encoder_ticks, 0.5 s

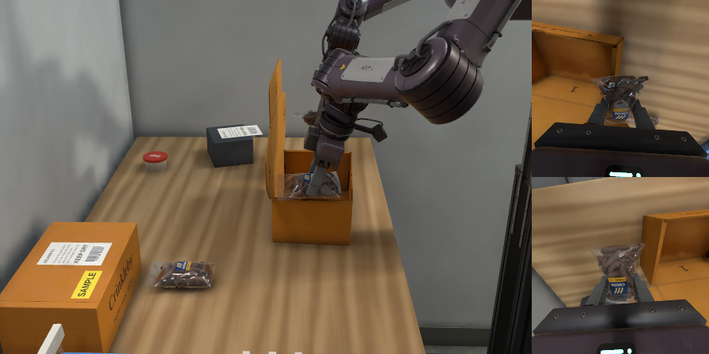R joints -21 55 -8 110 -51 -36 89, 363 -319 938, 26 9 -96, 5 99 10, 43. L joints 36 37 -78 105 -48 -54 127, 386 59 936, 31 -11 -95, 1 99 -11, 42. Torso joints 947. Base. Camera 408 1242 1501, 5 -90 -42, -100 -5 -2
1814,2679,1955,3295,1471,1633,3064,43,2462,2468,1156,3240,1497,1431,3490,42,947,0,0,2048

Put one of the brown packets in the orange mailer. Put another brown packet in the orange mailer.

1815,2678,1954,3297,1471,1631,3066,43,2466,2296,1134,3147,1483,1346,3505,42,947,0,0,2048
